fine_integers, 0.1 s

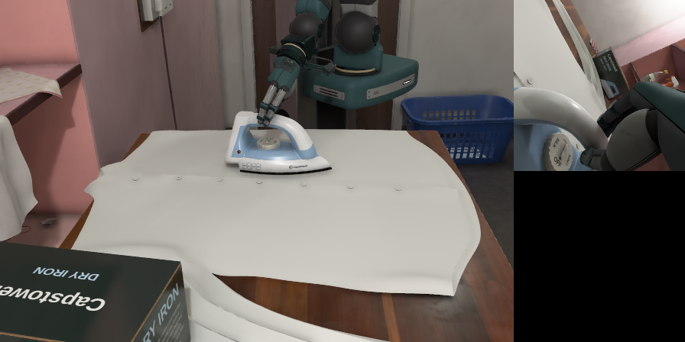R 197 -444 110, -13 -43 -89, 58 -76 28, 23, tips 14 28 124, 17 66 125, 4 66 125. Camera 1054 -1172 533, -70 56 -44, 64 76 -5
19697,-44427,11002,26107,8046,-3597,2261,1370,2847,12363,1723,6582,12498,417,6635,12458

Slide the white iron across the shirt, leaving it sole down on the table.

19602,-44404,11096,26089,8035,-3578,776,1802,6481,10666,1984,3824,11383,412,5365,11931
